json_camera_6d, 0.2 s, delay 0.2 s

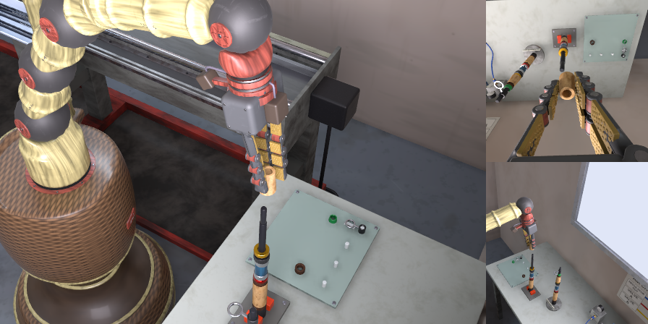R 38 19 938, 15 72 67, 52 -64 57, 25. Camera 1166, 0 -67 -75
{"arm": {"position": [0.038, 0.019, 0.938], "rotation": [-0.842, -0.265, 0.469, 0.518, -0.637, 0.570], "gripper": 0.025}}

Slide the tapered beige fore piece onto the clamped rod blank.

{"arm": {"position": [0.034, 0.026, 0.930], "rotation": [-0.842, -0.265, 0.470, 0.519, -0.633, 0.574], "gripper": 0.019}}
